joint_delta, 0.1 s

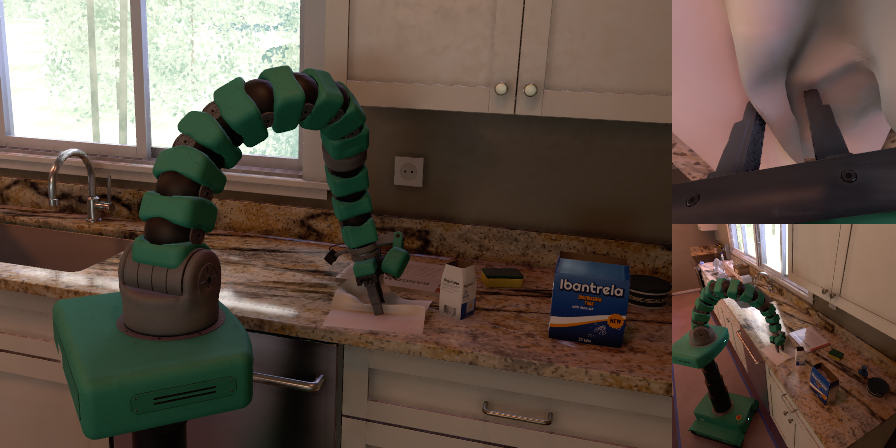R joints -39 13 24 27 -87 15 113, 541 149 16, 24 -17 -96, 60 80 0, 33. Torso joints 423. Camera -260 -1191 619, 44 86 -26, 89 -45 3

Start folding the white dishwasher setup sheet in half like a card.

R500500500500501500499499
